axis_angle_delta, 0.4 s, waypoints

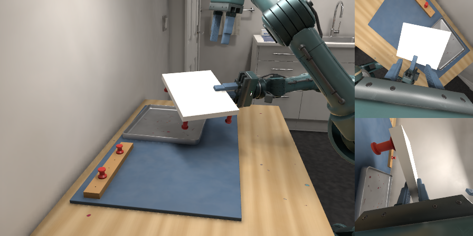R 472 261 181, 41 91 0, -29 13 95, 18. L 458 278 346, 6 15 -99, 94 -35 0, 58. Base. Camera -144 966 457, 70 -61 -36, -66 -75 0

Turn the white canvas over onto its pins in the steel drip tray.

right position: 12.9 -0.9 -1.5; rotation: 0.29 0.51 -0.81 28.1; gripper: 0.1
left position: 0.0 0.0 0.0
base: 0.0 0.0 0.0
